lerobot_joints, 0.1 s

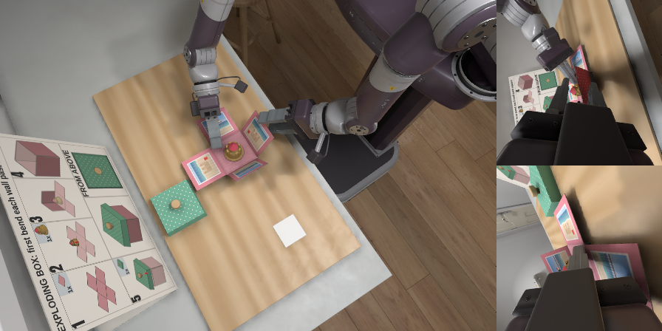R joints 8 54 48 55 -91 -53 118, 545 -80 821, 34 76 -56, -22 -51 -83, 0. L joints -17 15 75 87 -33 -54 -88, 423 -27 885, 55 -63 -54, -36 41 -84, 38. Torso joints 733. Base. Camera 678 255 1622, -19 -28 -94, -82 57 0
{"right_j1.pos": 8.3, "right_j2.pos": 54.1, "right_j3.pos": 47.7, "right_j4.pos": 55.3, "right_j5.pos": -90.9, "right_j6.pos": -52.8, "right_j7.pos": 117.7, "right_grip.pos": 0, "left_j1.pos": -17.4, "left_j2.pos": 14.7, "left_j3.pos": 75.2, "left_j4.pos": 86.6, "left_j5.pos": -32.6, "left_j6.pos": -54.1, "left_j7.pos": -87.8, "left_grip.pos": 41, "t1.pos": 732.5, "forward.pos": 0.0, "left.pos": 0.0, "turn_left.pos": 0.0}

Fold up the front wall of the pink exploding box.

{"right_j1.pos": 8.2, "right_j2.pos": 50.8, "right_j3.pos": 48.1, "right_j4.pos": 57.6, "right_j5.pos": -90.2, "right_j6.pos": -52.6, "right_j7.pos": 118.3, "right_grip.pos": 15, "left_j1.pos": -13.8, "left_j2.pos": 11.0, "left_j3.pos": 75.0, "left_j4.pos": 91.2, "left_j5.pos": -36.0, "left_j6.pos": -52.7, "left_j7.pos": -88.3, "left_grip.pos": 25, "t1.pos": 732.2, "forward.pos": 0.0, "left.pos": 0.0, "turn_left.pos": 0.0}
